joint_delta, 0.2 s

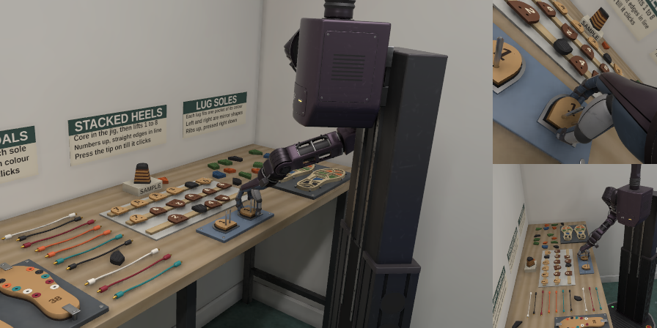R joints -51 15 9 119 -17 -46 61, 171 -315 26, 0 0 -100, 73 -68 0, 49, tips 13 8 104, 20 70 106, 5 69 105, -9 36 47, -18 35 43. Torso joints 870. Base. Camera 363 1028 601, -12 -95 -30, -99 11 5

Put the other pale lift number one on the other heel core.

R501499500499499500500485t501513499i499494500m500493499r500500500l501499501 B500500500
